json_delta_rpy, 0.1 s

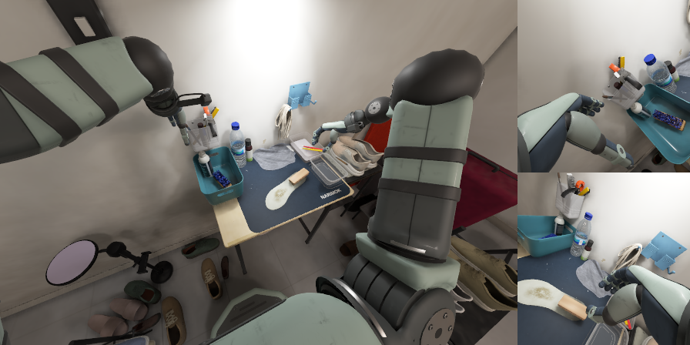R 475 -429 226, -7 32 -94, 99 16 -2, 38, tips 13 18 104, 18 66 105, 3 71 105, -10 76 102. L 584 0 342, 0 0 -100, -100 0 0, 81, tips 13 10 103, 18 -89 104, 3 -89 105, -11 -90 102. Camera 125 -33 639, 60 -26 -76, -40 -92 0

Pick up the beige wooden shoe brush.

{"right": {"position": {"x": 9.8, "y": -4.8, "z": -21.7}, "rotation": {"roll": 2.3, "pitch": 0.3, "yaw": 1.2}, "grip": 0.72}}
